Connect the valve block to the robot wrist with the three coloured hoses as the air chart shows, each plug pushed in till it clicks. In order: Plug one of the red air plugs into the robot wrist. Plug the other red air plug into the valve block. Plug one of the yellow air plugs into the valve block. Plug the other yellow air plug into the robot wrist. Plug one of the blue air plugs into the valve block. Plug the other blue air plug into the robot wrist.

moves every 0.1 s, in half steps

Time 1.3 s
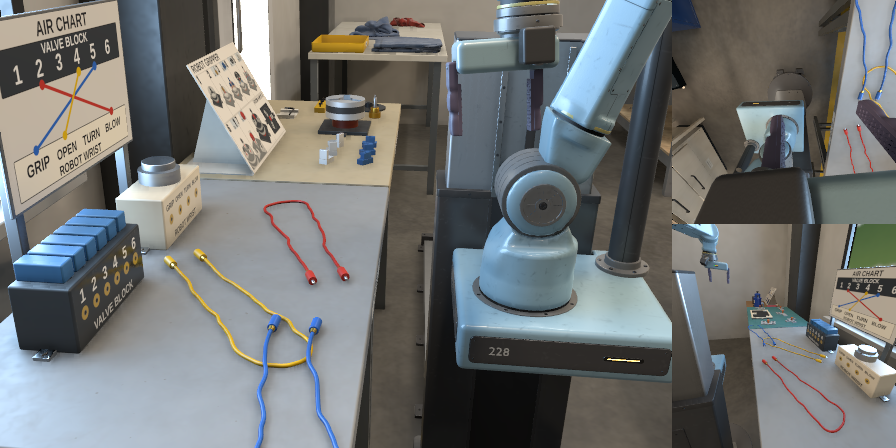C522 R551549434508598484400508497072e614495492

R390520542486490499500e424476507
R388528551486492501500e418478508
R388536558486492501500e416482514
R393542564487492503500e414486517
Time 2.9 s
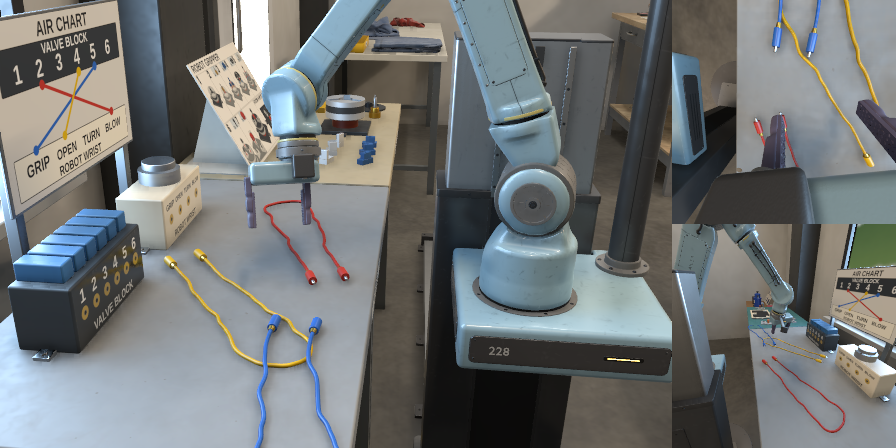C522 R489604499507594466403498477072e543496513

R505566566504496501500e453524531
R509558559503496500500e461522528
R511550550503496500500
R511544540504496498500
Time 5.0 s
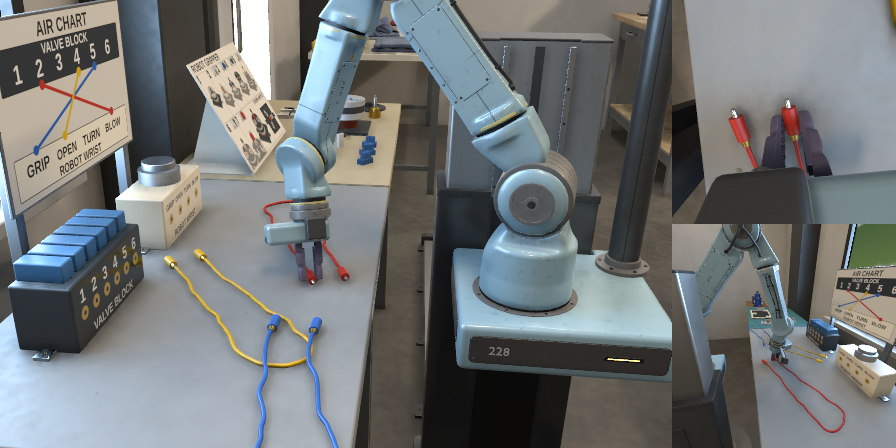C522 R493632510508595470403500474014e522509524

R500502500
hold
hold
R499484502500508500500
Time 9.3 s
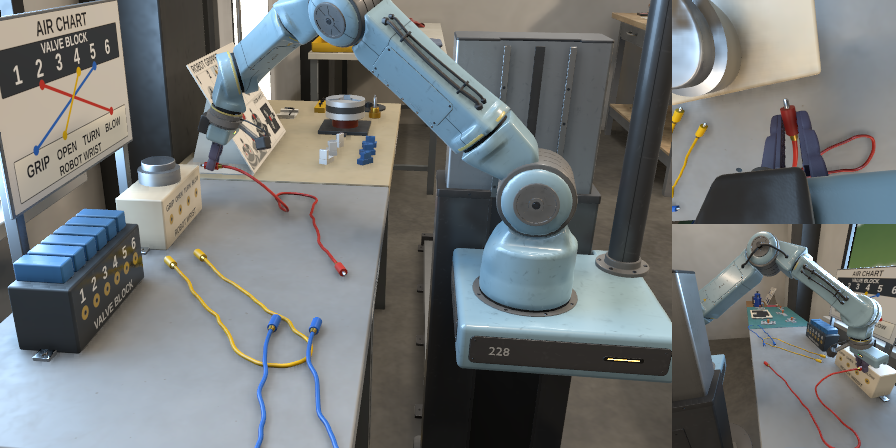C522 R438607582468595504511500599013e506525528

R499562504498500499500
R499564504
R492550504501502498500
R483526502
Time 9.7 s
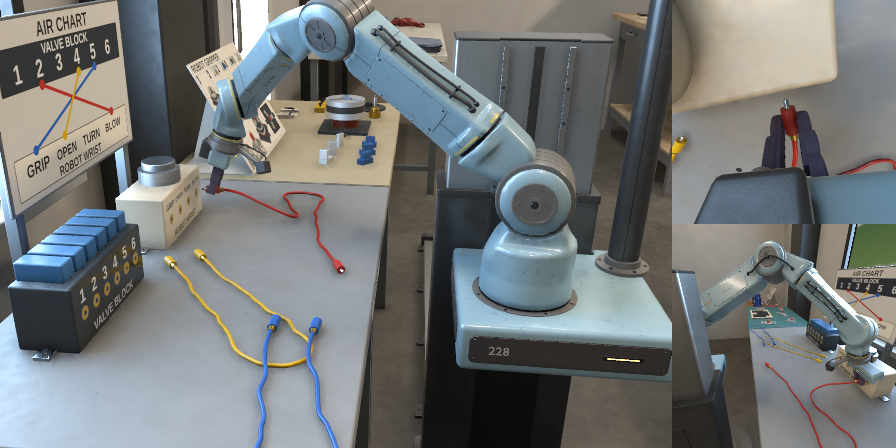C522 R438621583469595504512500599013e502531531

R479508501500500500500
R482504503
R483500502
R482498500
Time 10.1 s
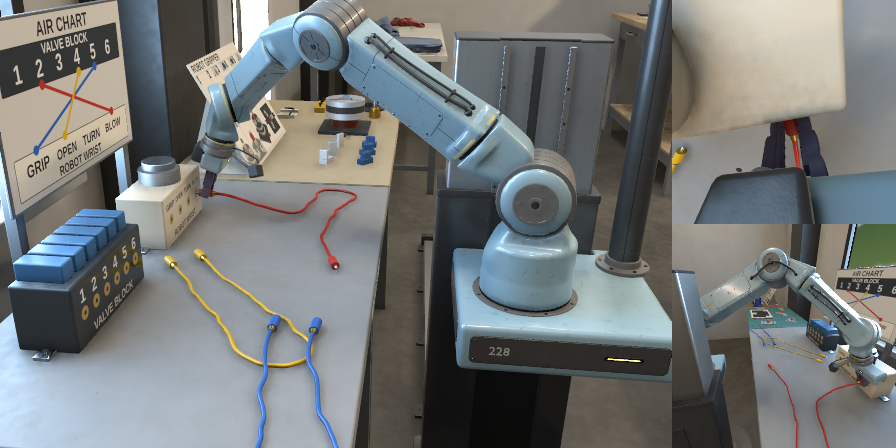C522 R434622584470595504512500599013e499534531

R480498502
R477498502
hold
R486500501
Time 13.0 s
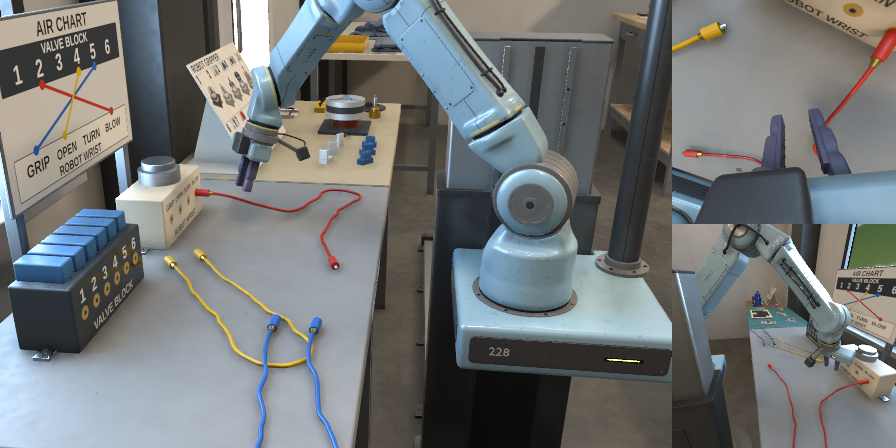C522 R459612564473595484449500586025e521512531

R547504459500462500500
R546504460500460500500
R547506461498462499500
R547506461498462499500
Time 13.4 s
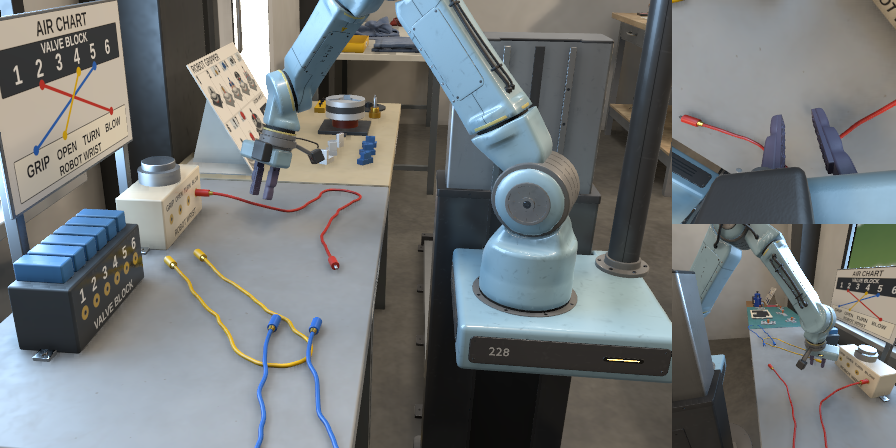C522 R470614555478595477427500568028e527508532

R547504461500462500500
R547504461500462500500
R549504460498460499503
R547504461498462499500
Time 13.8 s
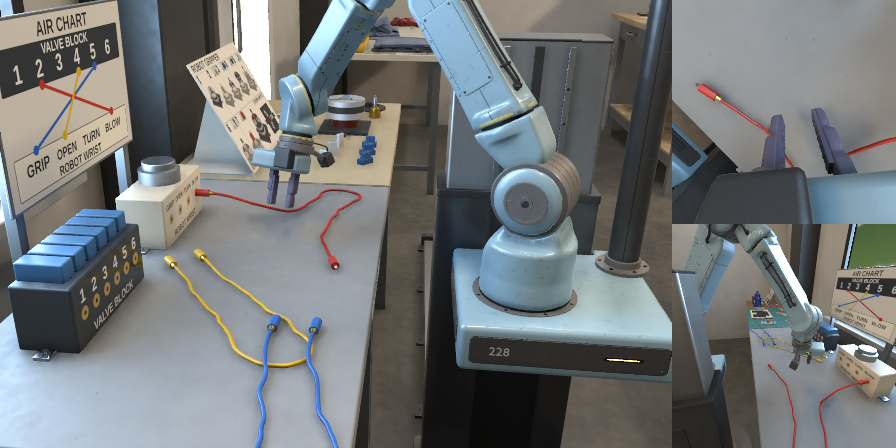C522 R480614547486595472410500544029e532505531

R549506463500462500503
R549506463500462500500
R547506461498462499500
R547504461500460500500
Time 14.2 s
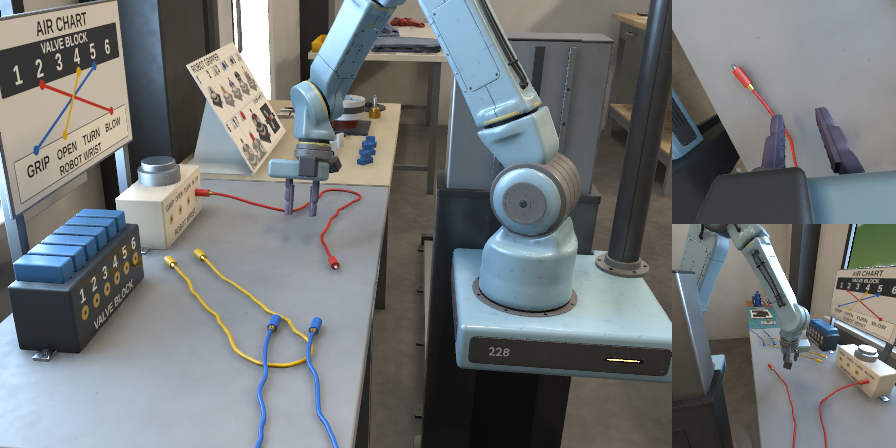C522 R491616539495595469401500516032e536502530

R547504461500462500500
R548508464500462497500
R542514468498464499500
R526522478500472500500
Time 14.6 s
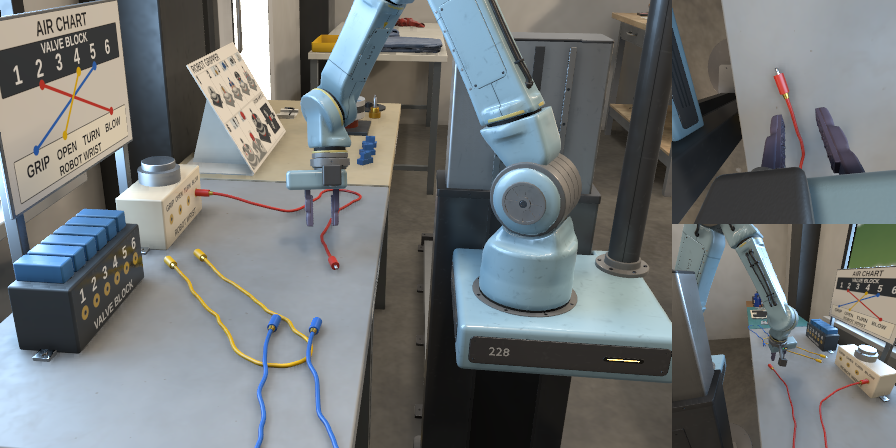C522 R501617531504595468401500488032e539501528

R512528492500480500500
R504522498
R502508501500496500500
hold
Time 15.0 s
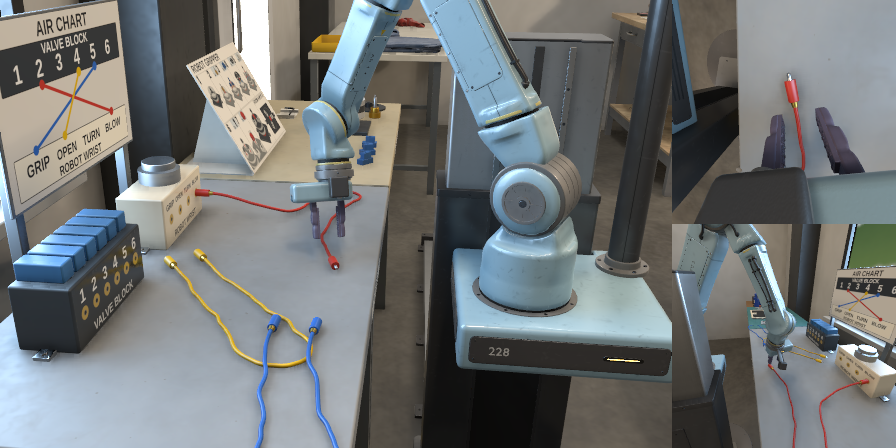C522 R503622530507595469402500479032e536502530

R498500499
hold
hold
R501512493
R501526486500500500497e486512517
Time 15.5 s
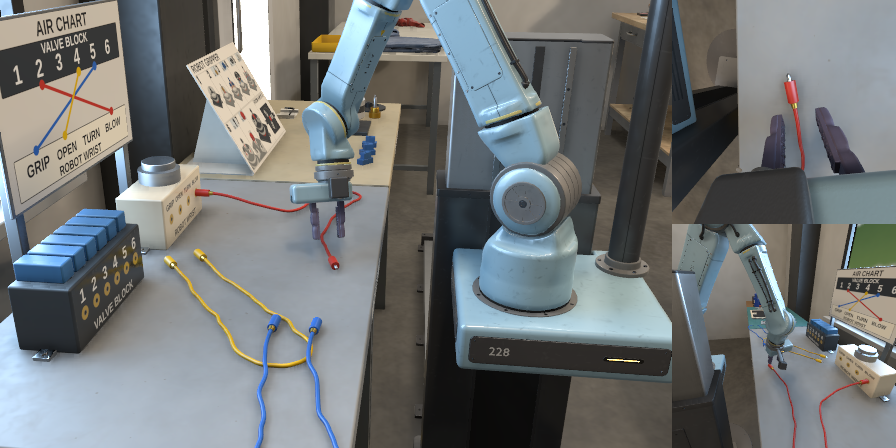C522 R503622530507595469402500478032e536503530

R501538480e478518523
R501542477500500500495e472522524
R498536480e475520518
R497524487e483516512
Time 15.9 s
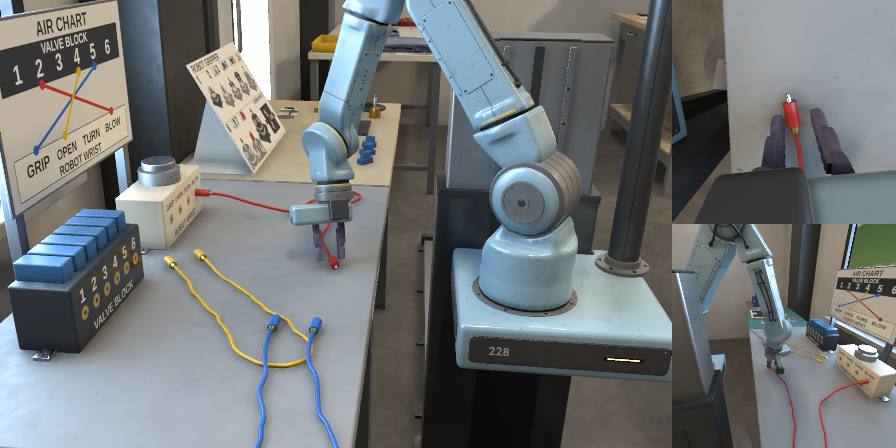C522 R503631525507595469402500478027e530507534

R499512494
R498504499500500500473
R500502500
hold
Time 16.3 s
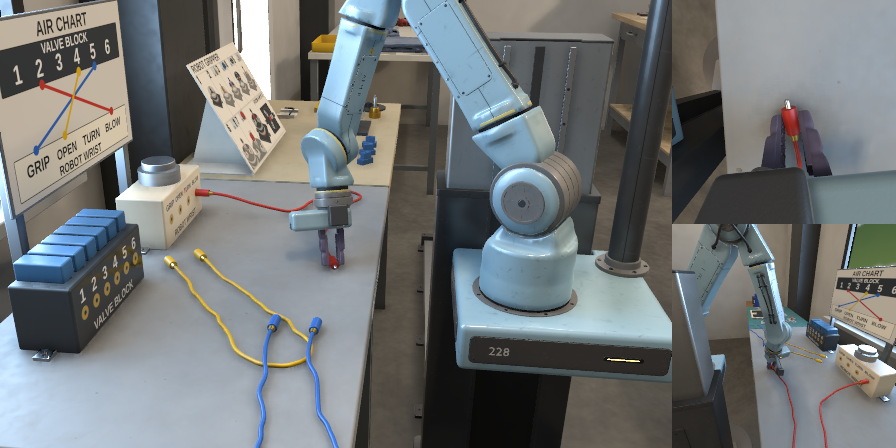C522 R503632524507595469402500478014e529508535

R500502500
hold
hold
R498484499500506500500
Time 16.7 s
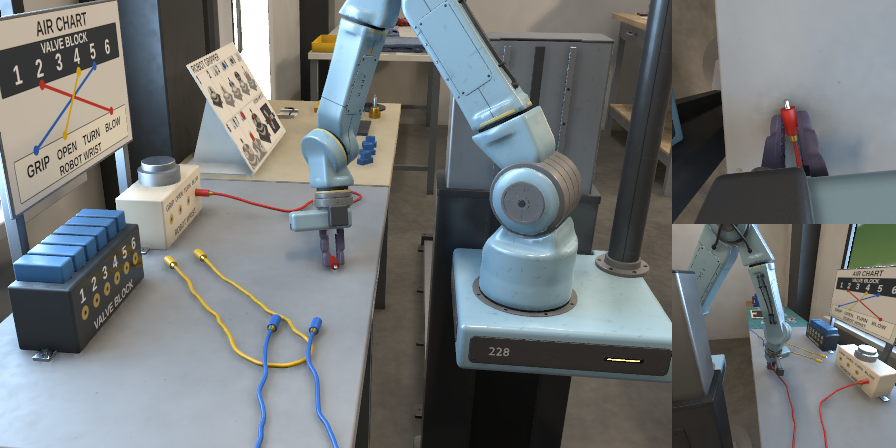C522 R503632524507595469402500478013e529508535

R495466496500516500500
R489448491500524500500
R482440488500532500500
R472444480500536500500
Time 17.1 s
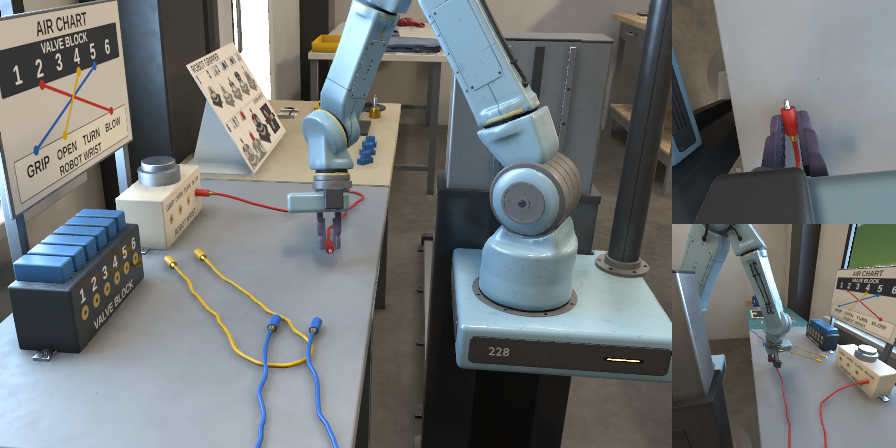C522 R501624523503595468400500491013e536502529

R462458474500536500500
R451474465500536500500
R445486460499536502500
R442492457499536502500
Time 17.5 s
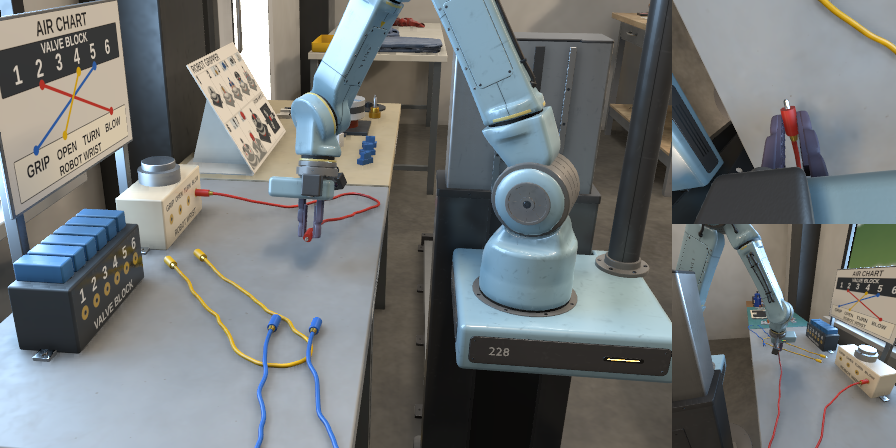C522 R491616515493595469402500522013e538499522

R441492459500536500500
R442492457500536500500
R442492457500536500500
R442492457500538500500
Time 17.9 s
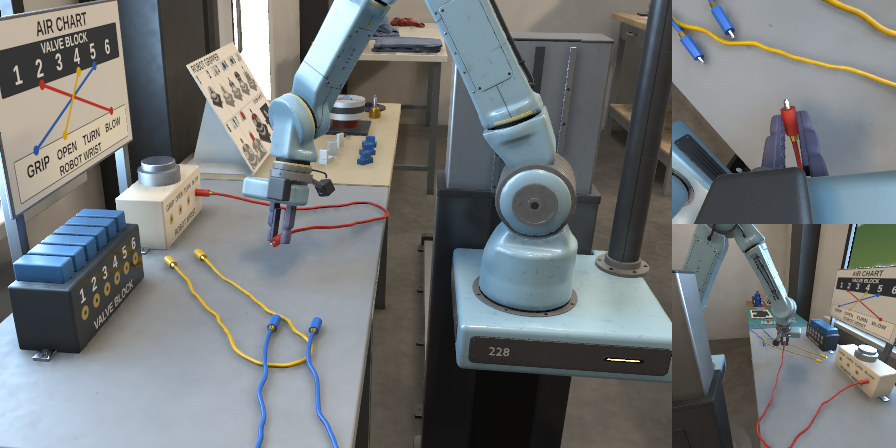C522 R480615507486595471411500545013e534500515

R442492457500536503500
R443492459500536503500
R443492459500536500500
R442492457500536500500
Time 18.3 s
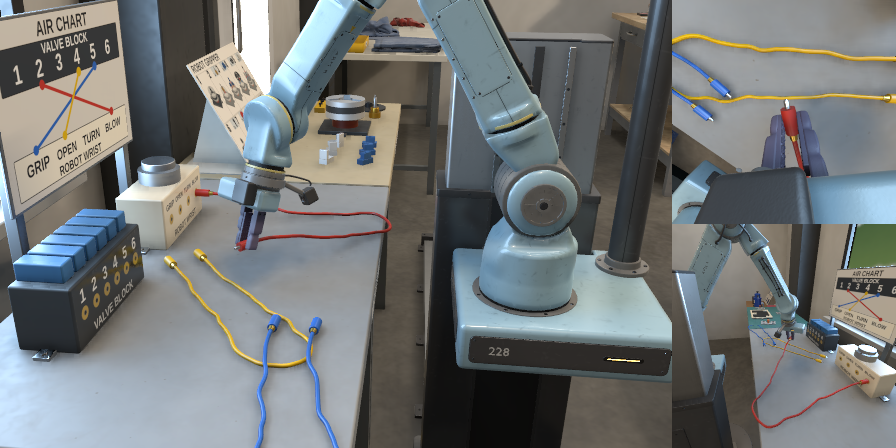C522 R466613497478595477429500570013e530502505

R442492457500536500500
R443492459500536500500
R443490459502536501500
R443492459502536501500
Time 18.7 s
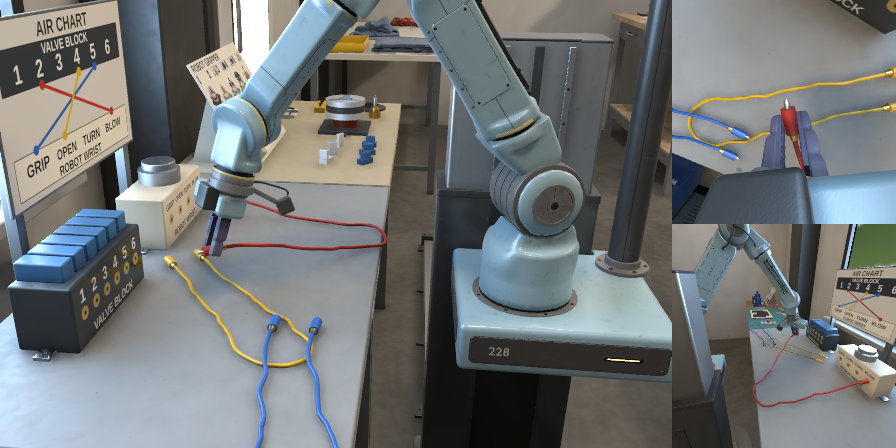C522 R454611487472595484450500586013e526505493

R442492457499538502500
R444492461499536502500
R444492461502536501500
R443492459502536501500
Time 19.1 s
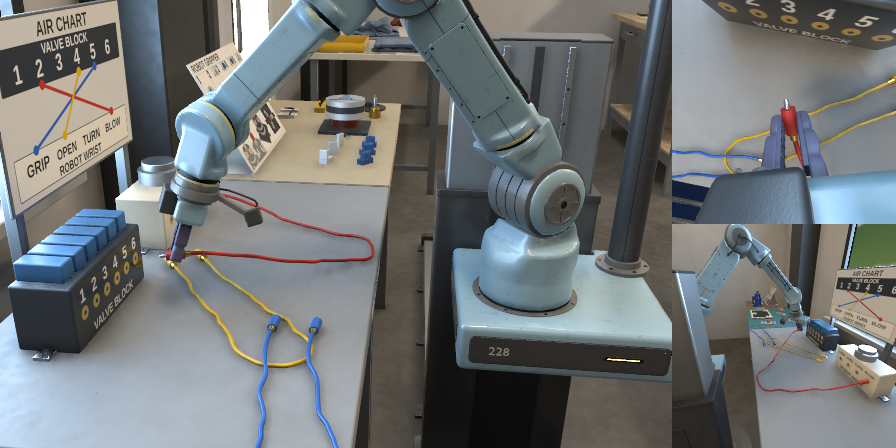C522 R443609480469594491472500596013e522510478

R445492457500536500500
R445492460500536500500
R448492462500534500500
R460494470499526502500
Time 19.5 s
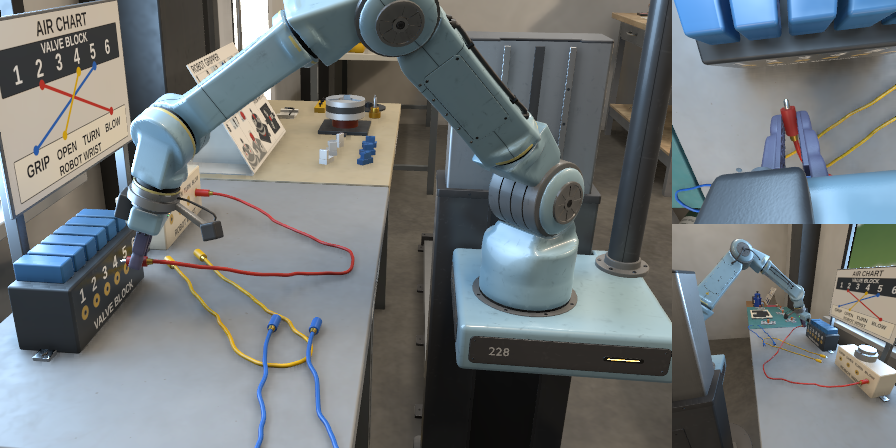C522 R430608469468595501502500600013e518520464

R474496481499516502500
R486498491500508500500
R494500495500504500500
hold
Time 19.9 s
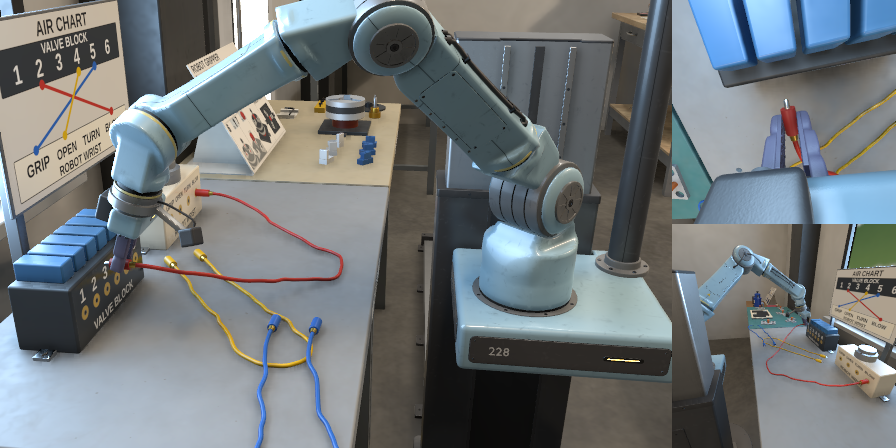C522 R426607466468595503510500600013e516523460

hold
hold
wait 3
R497520500500502500500
R496544502
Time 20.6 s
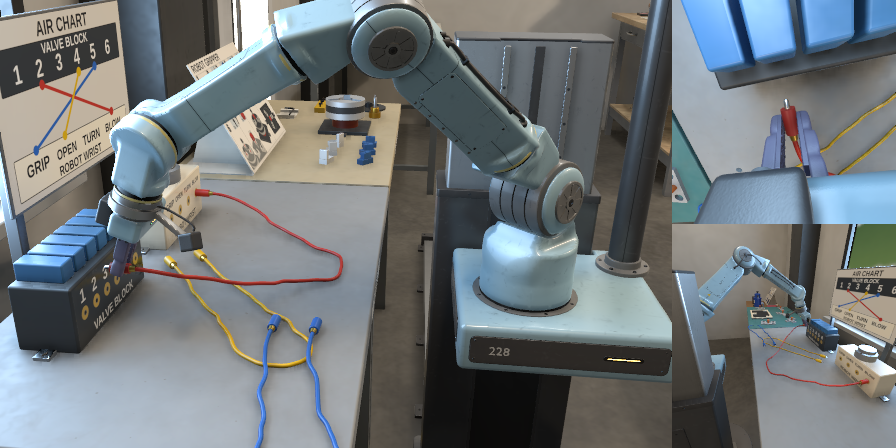C522 R426608466467594503511500599013e516524460

R494562501501502498500
R493562502
R489546501
R482526503498500499500
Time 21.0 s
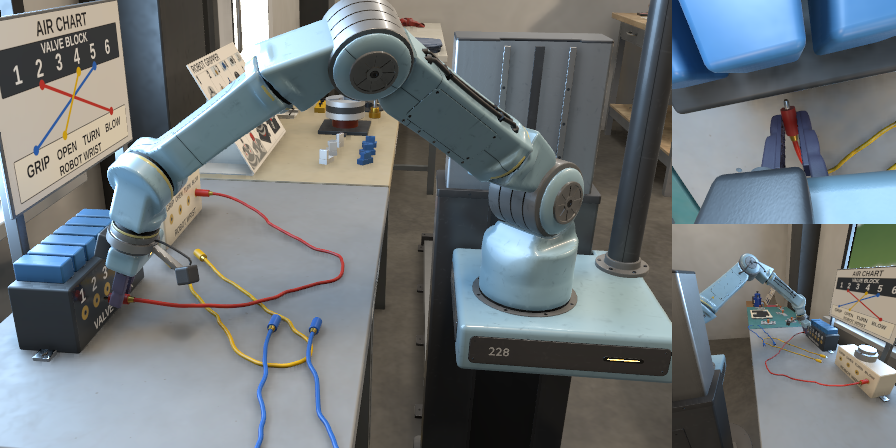C522 R424621467468595504512499599013e510530459

R480510502
R480504502
R483498502
R483500502
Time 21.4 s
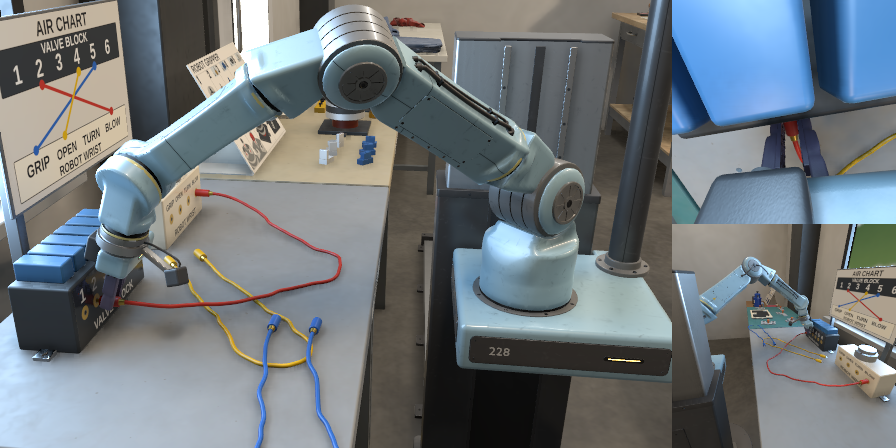C522 R421622467469595504512500599013e507533460

R480500502
R479500503
R480500502
hold
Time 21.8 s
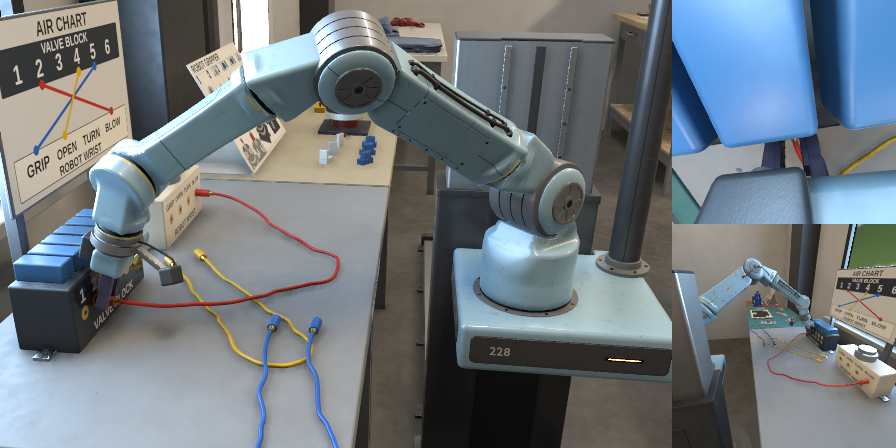C522 R419622467470595503512500599013e506535460

hold
R494500501
R500500500
R503500500
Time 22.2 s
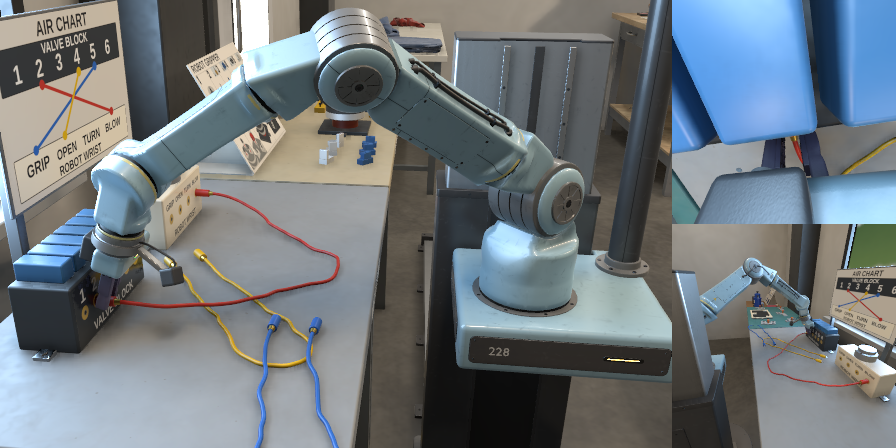C522 R419622467469595503512500599013e506534460

hold
hold
R503500500500502500510
R503500500500502500509
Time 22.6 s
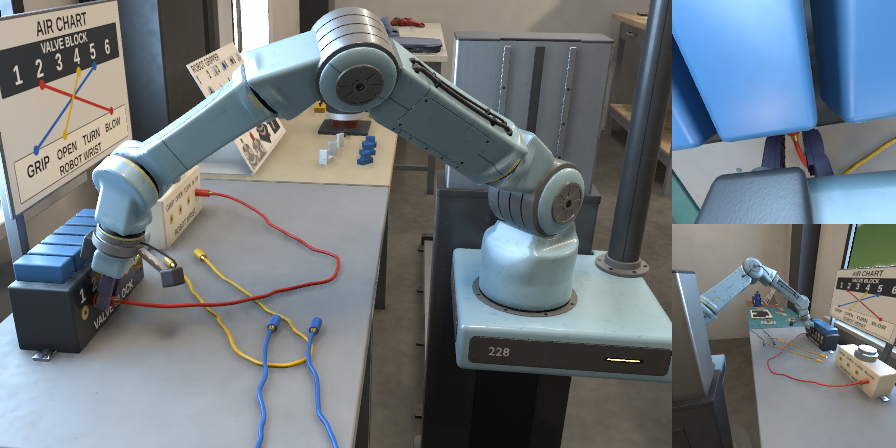C522 R419622467468595504512500599021e506534460

hold
hold
R504488498
R509468495
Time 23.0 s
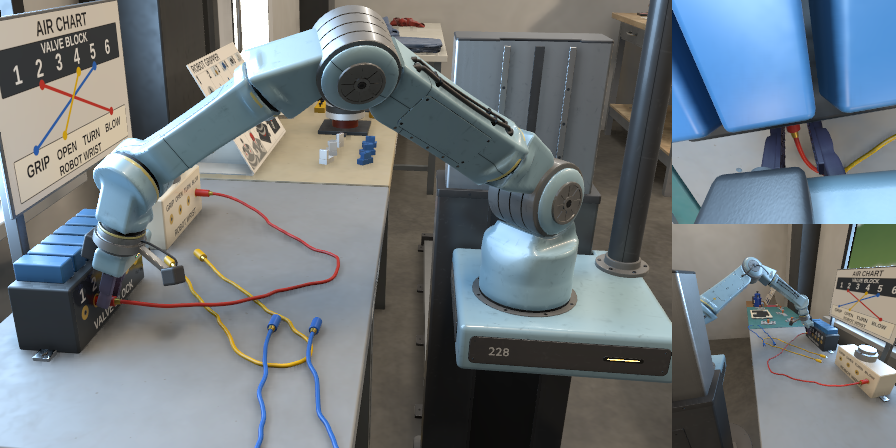C522 R420620467468595504512500599023e507533460

R517452504500504500500
R522448526500514500500
R521460551500524500503
R515486570501532498500
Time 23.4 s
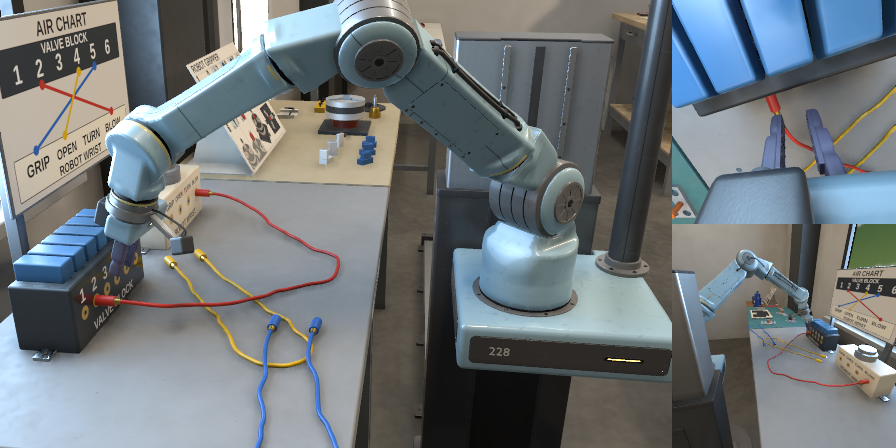C522 R424611472468595507522500598023e512527460

R512508583501536498505e493506502
R513512585500538500500e487510503
R512510583500538500500
R509510583500538500500
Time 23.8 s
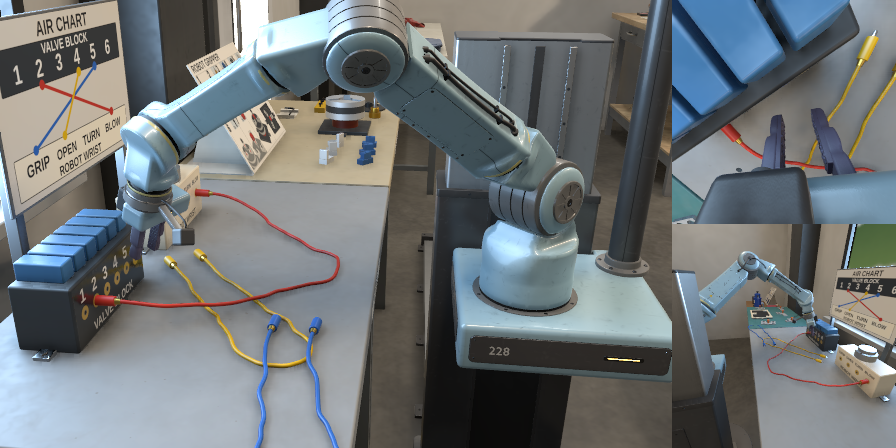C522 R426613493473595516551500586028e510528461

R511512581500538500504
R514512584500538500500
R512512580500536500500
R510514579500536500500
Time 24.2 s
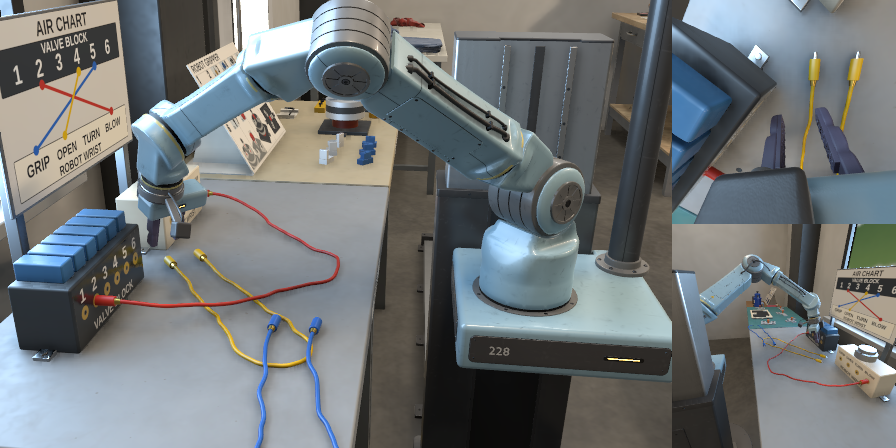C522 R428616510478595523573500568032e505532465

R507522560500532500500
R505530532500524500500
R502526510500514500503
R500514503
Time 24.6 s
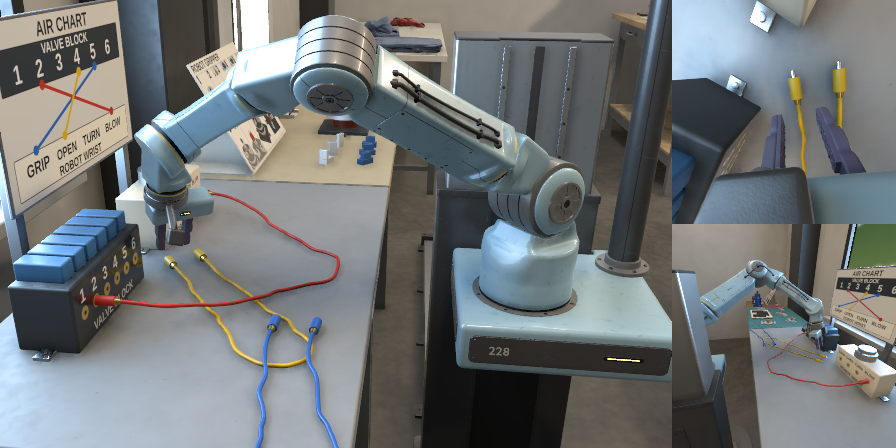C522 R429621517482595526583500556035e501537466

R500504503503502500500
hold
R500500497500500500500
hold
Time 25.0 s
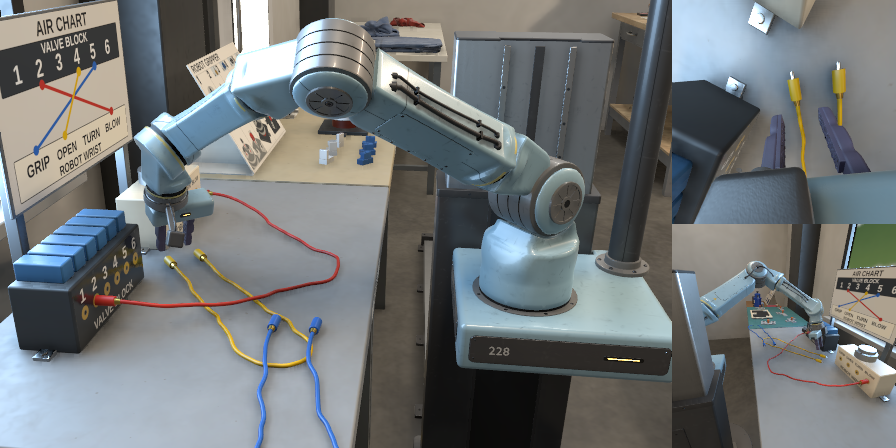C522 R429622517482595527583500556035e501538465

hold
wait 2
R498512509500500500497
R496526515500500500494
R494538523500502500500
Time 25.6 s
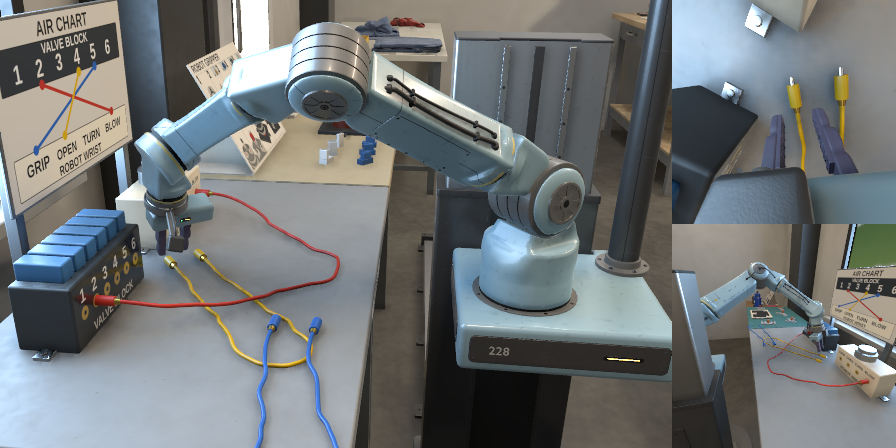C522 R428625519482595526583500556029e499539466

R495542525
R496538520
R500524513
R501512506
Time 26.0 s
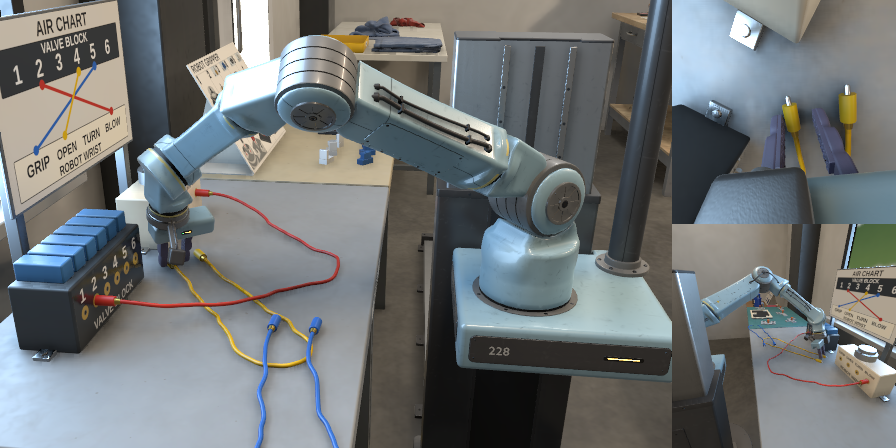C522 R428632523482595527584500555029e496543469

R500506503500500500471
hold
R500502500
hold
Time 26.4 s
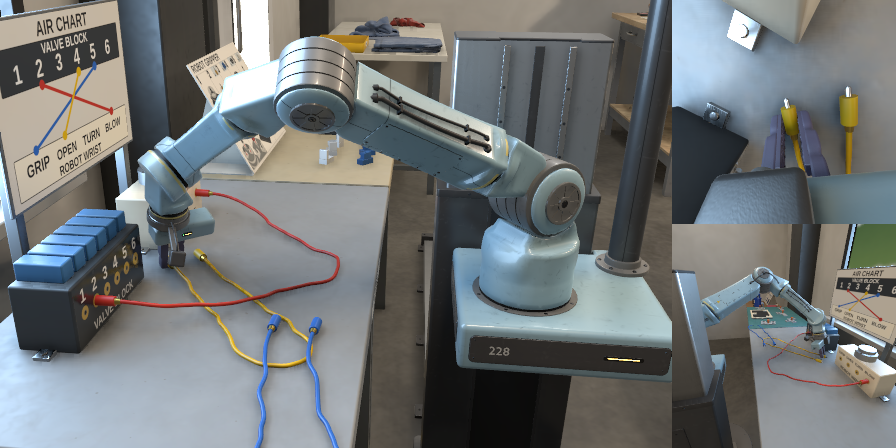C522 R428633523482595527584500555014e495544470

hold
hold
hold
R504482498500496500500
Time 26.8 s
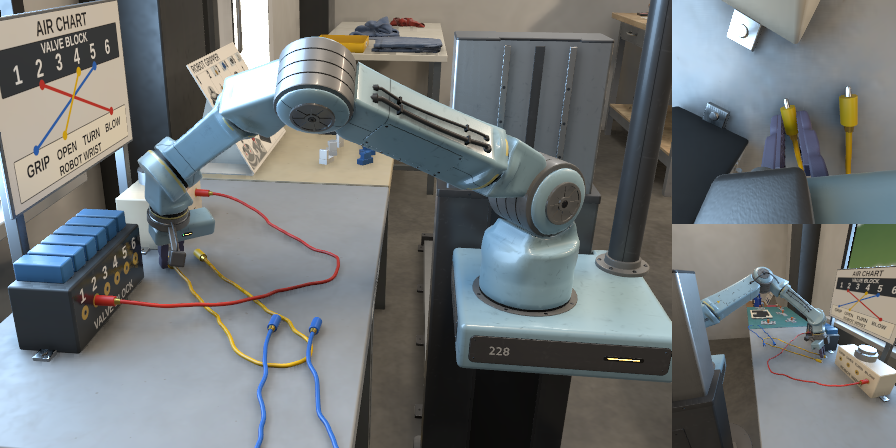C522 R428633523483595527583500555013e495544470

R511458493500492500500
R517434483500482500500
R516426471500472500500
R510438459500468500500
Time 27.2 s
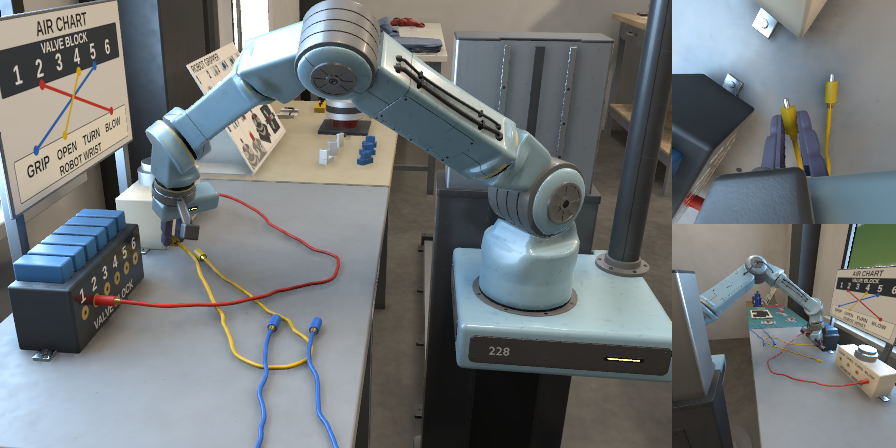C522 R431619518478595523574500568013e502533470

R502460450500466500500
R493474442500464500500
R493480440500464500500
R493482440500464500500
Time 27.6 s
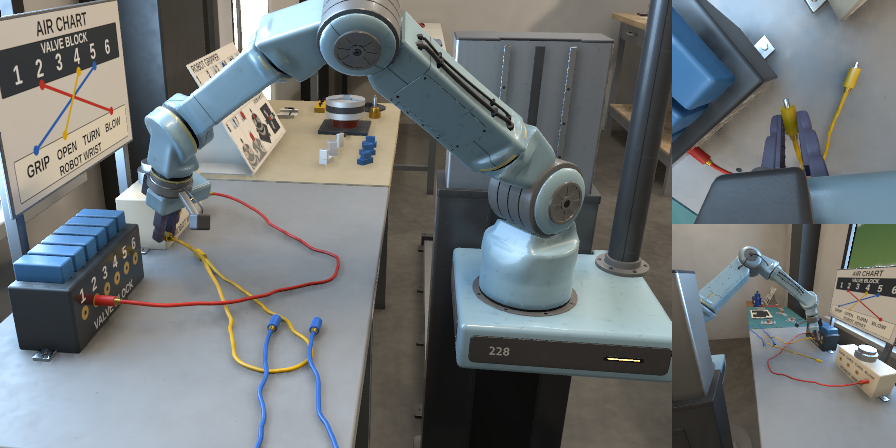C522 R430613506473595517553500585013e509525470

R493484440502464501500e519484492
R491484441500464500500
R493484440500464500500
R493482442500466500500
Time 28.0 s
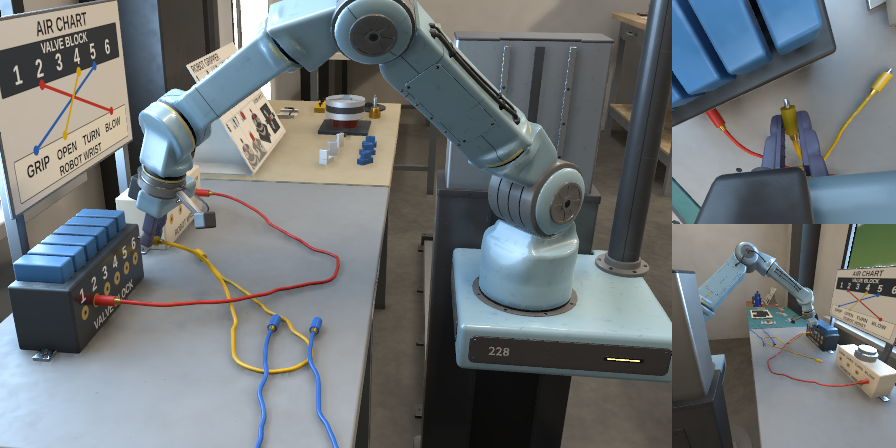C522 R429610495469594511531500595013e513521469

R493482442499468502500
R494488456499476502500
R496492473500484500500
R499496486500490500500
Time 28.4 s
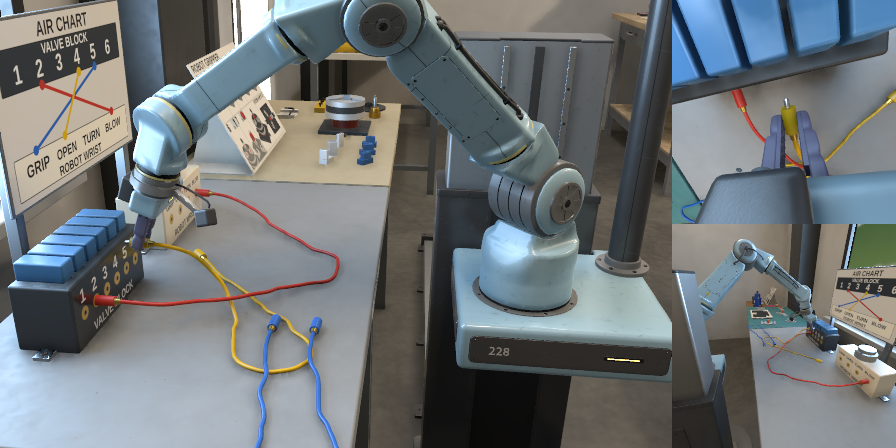C522 R428607485467594504512500599013e515519470

R501498493
hold
hold
hold
R498522499
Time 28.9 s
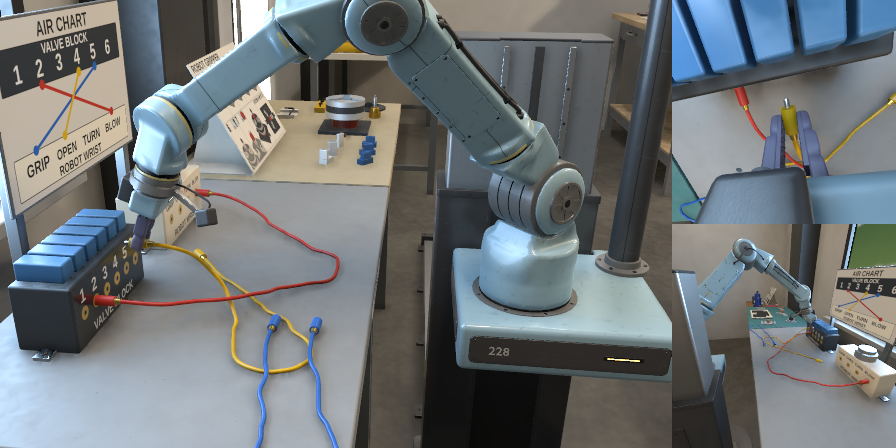C522 R428607484467594504511500599013e515519470

R497544500500498497500
R496562499
R494564501
R489548501
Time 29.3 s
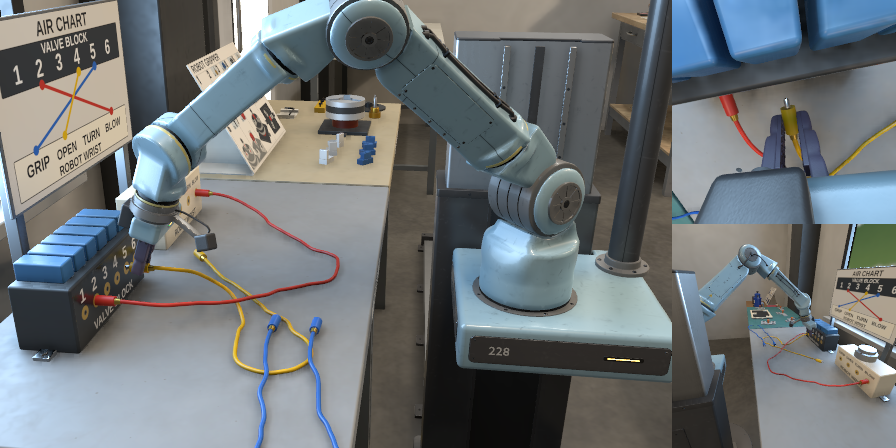C522 R427619484468595503510500599013e510524470

R482524503
R482508500
R483502502
R483500504
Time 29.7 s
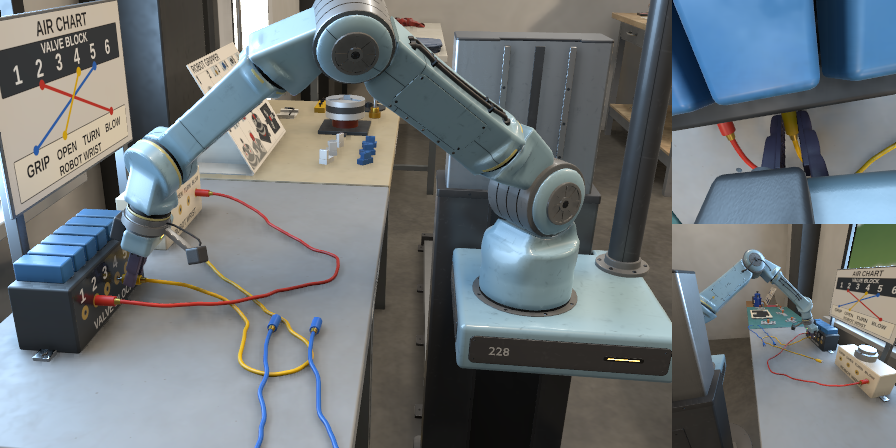C522 R424622485468595503510500599013e506528470

R482498503
R480498502
R479498501
hold
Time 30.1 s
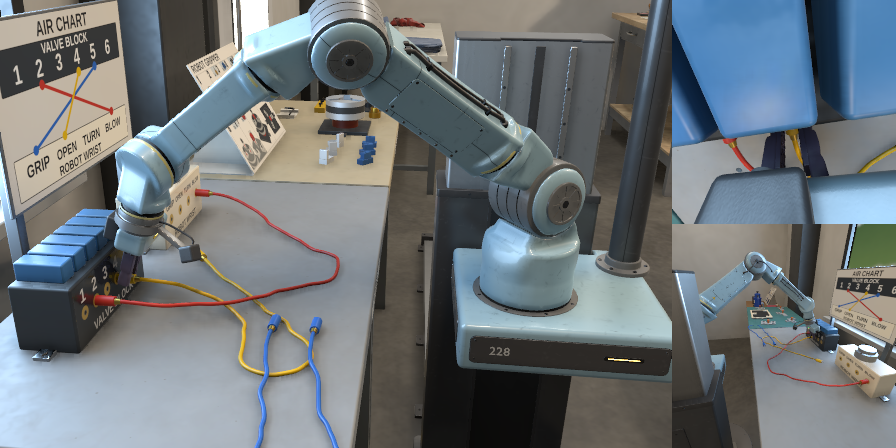C522 R422622485469595503511500599013e504530471

R487498500
hold
hold
R496500499
R501500498
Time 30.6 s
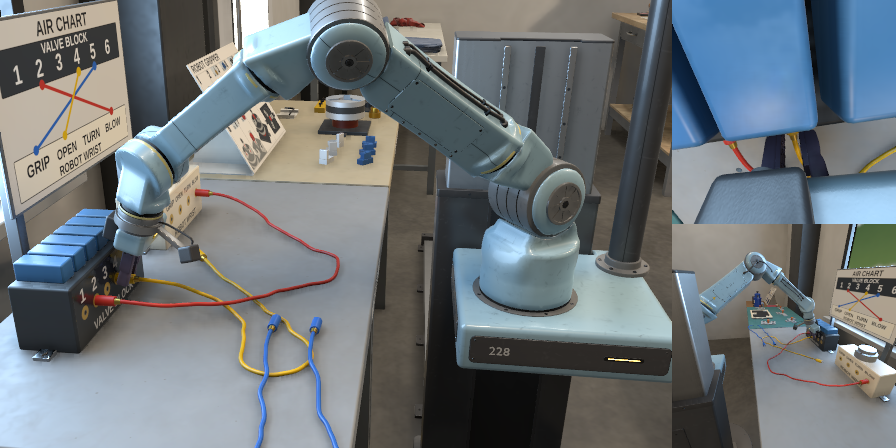C522 R421622485468595503511500599013e505529470

R503500500
hold
hold
R503500500500500500510
R503500500500500500509
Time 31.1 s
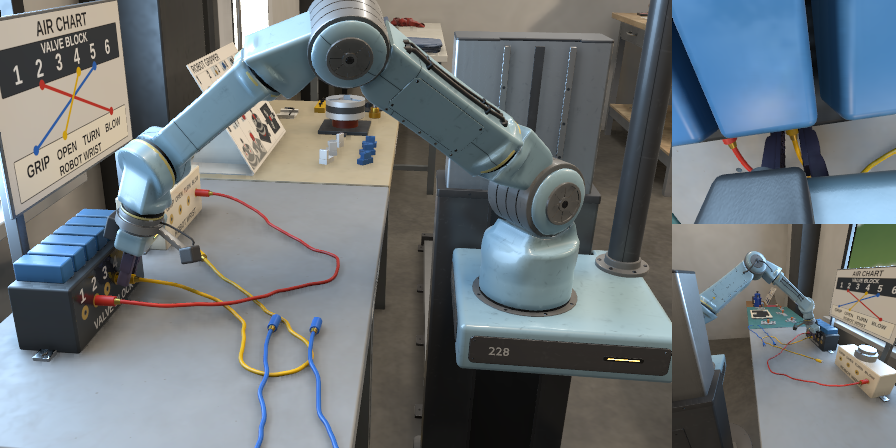C522 R421622485467595503510500599014e505529471

hold
hold
R504488498
R509468495
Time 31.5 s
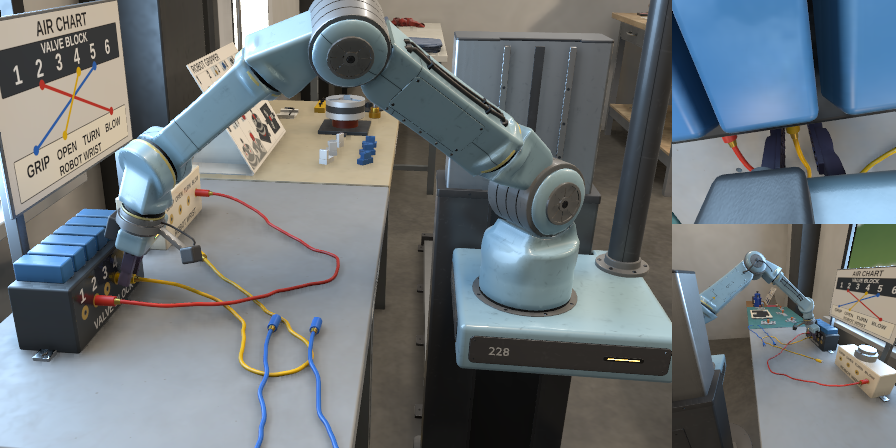C522 R422621485468595503510500599023e506528471

R520452501500506500500
R530448520501516498500
R532462542501524498503
R528488557500532500500
